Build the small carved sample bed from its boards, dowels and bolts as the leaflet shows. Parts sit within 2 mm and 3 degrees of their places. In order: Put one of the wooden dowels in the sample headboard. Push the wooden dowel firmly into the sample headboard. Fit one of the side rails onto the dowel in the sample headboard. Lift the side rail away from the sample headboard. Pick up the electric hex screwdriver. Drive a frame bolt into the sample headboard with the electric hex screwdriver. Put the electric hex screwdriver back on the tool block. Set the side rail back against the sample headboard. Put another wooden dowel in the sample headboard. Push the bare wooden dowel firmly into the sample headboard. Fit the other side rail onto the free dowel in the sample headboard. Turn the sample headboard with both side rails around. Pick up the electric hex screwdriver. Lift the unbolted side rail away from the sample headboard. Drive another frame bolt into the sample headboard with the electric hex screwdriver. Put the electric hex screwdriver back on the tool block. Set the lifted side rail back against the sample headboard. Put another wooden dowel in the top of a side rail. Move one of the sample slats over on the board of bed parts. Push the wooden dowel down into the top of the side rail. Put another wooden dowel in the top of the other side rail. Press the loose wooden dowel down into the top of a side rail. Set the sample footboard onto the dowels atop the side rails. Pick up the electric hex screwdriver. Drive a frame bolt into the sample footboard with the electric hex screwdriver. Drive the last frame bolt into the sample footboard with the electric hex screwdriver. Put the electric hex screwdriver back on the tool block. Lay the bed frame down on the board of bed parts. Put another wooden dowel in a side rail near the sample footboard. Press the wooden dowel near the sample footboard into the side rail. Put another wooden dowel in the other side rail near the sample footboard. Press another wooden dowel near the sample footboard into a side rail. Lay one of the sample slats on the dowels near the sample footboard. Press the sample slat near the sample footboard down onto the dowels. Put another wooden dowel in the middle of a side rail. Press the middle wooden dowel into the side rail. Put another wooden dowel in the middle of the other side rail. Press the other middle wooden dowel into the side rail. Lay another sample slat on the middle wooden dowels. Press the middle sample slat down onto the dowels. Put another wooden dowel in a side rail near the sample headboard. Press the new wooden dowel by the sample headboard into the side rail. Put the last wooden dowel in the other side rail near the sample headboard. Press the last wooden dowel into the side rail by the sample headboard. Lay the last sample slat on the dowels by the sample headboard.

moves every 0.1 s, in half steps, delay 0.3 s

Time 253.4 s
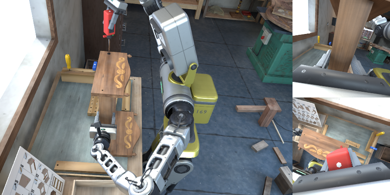C542 R470637522470593479444501583042e522632576 L476713456500501600600500500060e517687348

R500468500
R501482502
hold
hold
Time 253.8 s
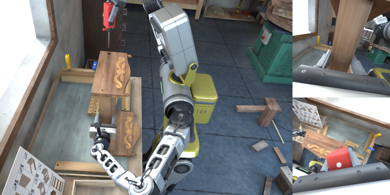C542 R469629522469593480443499582042e521628572 L476713456500501600600500500060e517687348

hold
hold
R502500499
R500502500
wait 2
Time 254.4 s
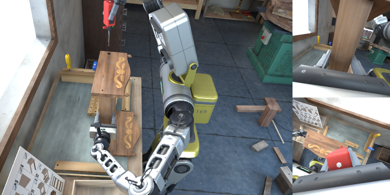C542 R470628522469593480444499583042e521627571 L476713456500501600600500500060e517687348

hold
R500510513502504499500
R497524528503508500500e513514520
R493542549503514500500e519526533
R491556566503520500500e521540545
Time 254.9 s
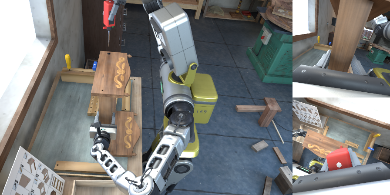C542 R469629522469593480444499583042e521628572 L476713456500501600600500500060e517687348

R487568580506524501500e522550549
R486576585507528499500e523556548
R485580584506528501500e523558545
R486582578504528499500e523558541
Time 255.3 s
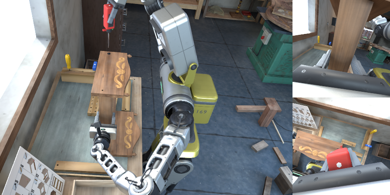C542 R467642537466593488457496590042e526637582 L476713456500501600600500500060e517687348

R486588560503530500500e519556533
R483594539498534501500e517554527
R479602522496536501500e512550521
R479608509494538502500e511544517
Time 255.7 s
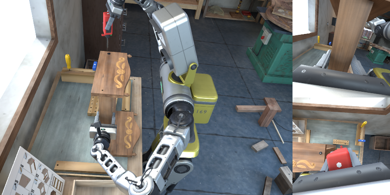C542 R464658552465594497475493597042e531650591 L476713456500501600600500500060e517687348

R478612505494538502500
R478610505494538502500
R478610508496536501500
R478610510496534501500
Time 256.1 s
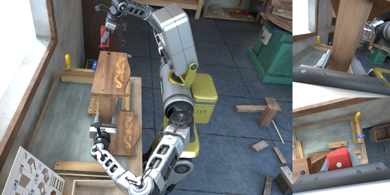C542 R459682557464593505504497600042e532660595 L476713456500501600600500500060e517687348

R478610515497534500500
R478610515499532498500
R480602513500528500500
R485590510500522500500
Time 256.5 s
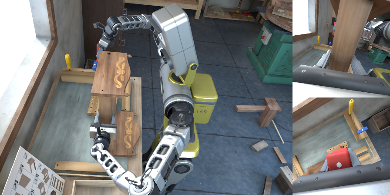C542 R454708559465593511531500595042e530666595 L476713456500501600600500500060e517687348

R492566506500514500500
R495542504500506500500
R497518500
hold
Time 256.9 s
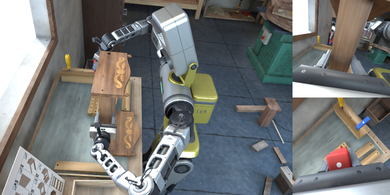C542 R451730561469593518549500587042e525668594 L476713456500501600600500500060e517687348

hold
hold
hold
R500496500
hold
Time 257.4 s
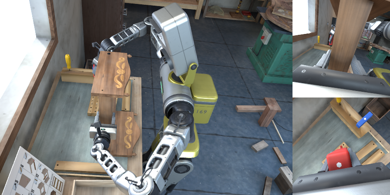C542 R450734562469593518550500587042e524669594 L476713456500501600600500500060e517687348

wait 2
R500502497
R502506493
R504512492
R504514492
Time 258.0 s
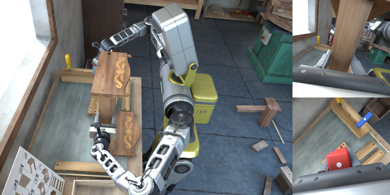C542 R450734561469593518550500587042e524669594 L476713456500501600600500500060e517687348

R503512495
R500510497
R500508500
R500506500
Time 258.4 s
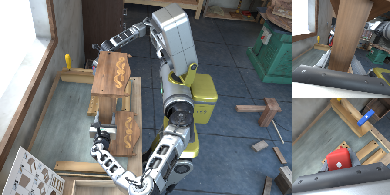C542 R451737560469593518550500587042e523669593 L476713456500501600600500500060e517687348

hold
hold
R500506500
hold
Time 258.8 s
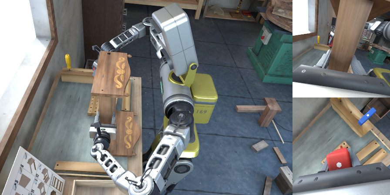C542 R451738560468593518550500587042e523669593 L476713456500501600600500500060e517687348

R502506499
R503506497
R504506499
R504506502
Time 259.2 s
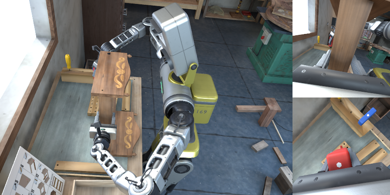C542 R450738560468593518550500587042e523669593 L476713456500500600600500500060e517687348

R504506505
R501506504
R498506504
R496506501
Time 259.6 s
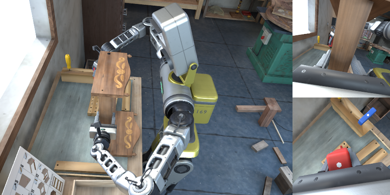C542 R451738560468593518550500587042e523670593 L476713456500500600600500500060e517687348

R499506498
R502504499
hold
hold
